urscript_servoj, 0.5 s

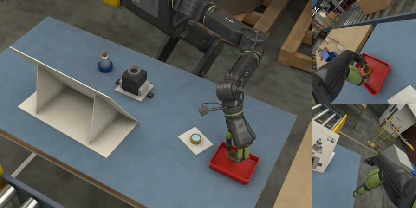R joints 120 28 -78 65 -99 95 -144, 581 -179 1192, 0 0 -100, 100 0 0, 96, tips 15 -12 123, 21 106 124, 4 106 125, -13 107 122, -28 104 102. L joints 121 87 -116 72 59 -75 60, 398 728 917, 1 0 -100, -30 -95 0, 31, tips 16 -24 124, 24 -71 126, 6 -68 125, -10 -43 56, -22 -42 51. Torso joints 319. Base. Camera 1202 1122 2069, -50 -46 -73, -70 71 2
servoj([2.0861, 0.4918, -1.3668, 1.1403, -1.7345, 1.6516, -2.5098]) # right
rq_move(0) # right
set_thumb([0.015, -0.012, 0.123]) # right
set_index([0.021, 0.106, 0.124]) # right
set_middle([0.004, 0.106, 0.125]) # right
set_ring([-0.013, 0.107, 0.122]) # right
set_little([-0.028, 0.104, 0.102]) # right
servoj([2.1164, 1.5211, -2.0265, 1.2565, 1.0223, -1.3076, 1.0408]) # left
rq_move(173) # left
set_thumb([0.016, -0.024, 0.124]) # left
set_index([0.024, -0.071, 0.126]) # left
set_middle([0.006, -0.068, 0.125]) # left
set_ring([-0.010, -0.043, 0.056]) # left
set_little([-0.022, -0.042, 0.051]) # left
set_torso([0.319])
set_base([0.000, 0.000, 0.0000])

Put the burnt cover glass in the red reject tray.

servoj([2.0415, 1.5318, -2.0559, 1.2527, 1.0344, -1.2156, 1.0845]) # left
rq_move(214) # left
set_thumb([0.016, -0.034, 0.122]) # left
set_index([0.023, -0.064, 0.124]) # left
set_middle([0.006, -0.065, 0.124]) # left
set_ring([-0.010, -0.043, 0.055]) # left
set_little([-0.021, -0.042, 0.051]) # left
set_base([0.000, 0.000, -0.0001])
